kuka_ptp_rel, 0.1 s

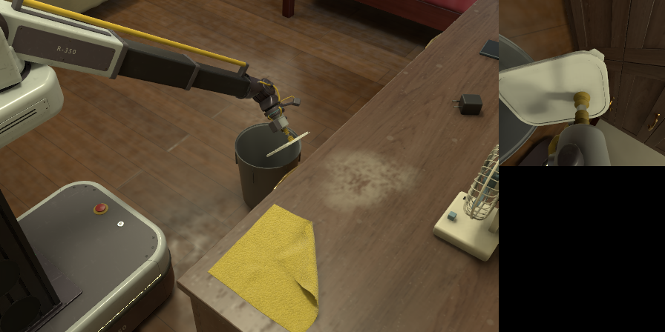R joints 13 54 225 210 -57 -66 18, 749 -314 370, -14 -76 -63, 6 -65 76, 0. Torso joints 525. Camera -307 -1056 1560, 53 47 -71, 64 -76 -2

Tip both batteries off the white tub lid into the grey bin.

PTP_REL {A1 0.45, A2 1.25, A3 -6.4, A4 -6.3, A5 2.87, A6 0.67, A7 -2.38}
